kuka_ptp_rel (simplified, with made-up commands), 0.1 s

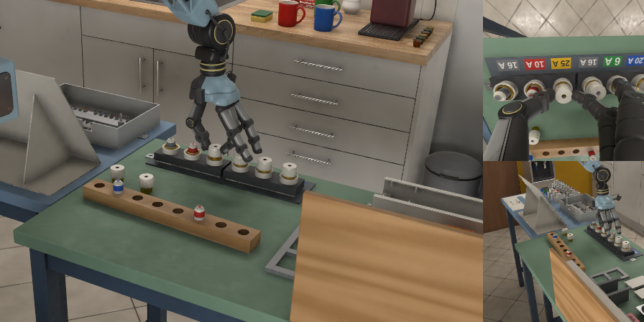R joints -16 74 -26 72 32 40 72, 861 3 79, 1 -8 -100, 3 -100 8, 27, tips 0 -26 176, 30 97 176, 0 24 177, -30 105 173. Torso joints 787. Camera -409 -792 742, 79 45 -43, 51 -86 5

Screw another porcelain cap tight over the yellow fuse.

PTP_REL {A1 -0.67, A2 0.71, A3 -1.80, A4 -0.63, A5 2.32, A6 1.68, A7 8.70}
GRIP(12.2)
